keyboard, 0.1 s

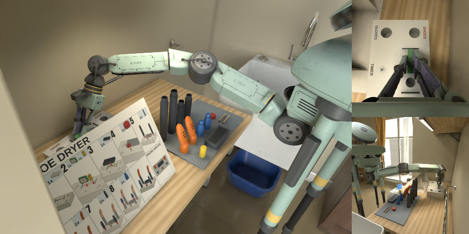R -308 610 689, -26 84 -47, -88 0 48, 13. Base. Camera 1514, 4 61 79, 100 -6 0

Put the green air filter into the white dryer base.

> f1 x13
